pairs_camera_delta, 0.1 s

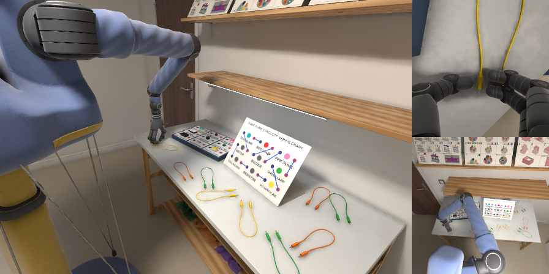R -329 34 1520, -2 91 42, -43 37 -82, 21, tips 0 -23 159, 15 21 160, -15 21 160. Base. Camera 691, 1 -91 -42

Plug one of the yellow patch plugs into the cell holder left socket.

position x=+2 y=+0 z=+4 grip=-1 thumb thumb_x=+0 thumb_y=+0 thumb_z=-1 index index_x=+0 index_y=+1 index_z=+0 middle middle_x=+0 middle_y=+1 middle_z=+0 | base forward=+0 left=+0 turn_left=+0.0
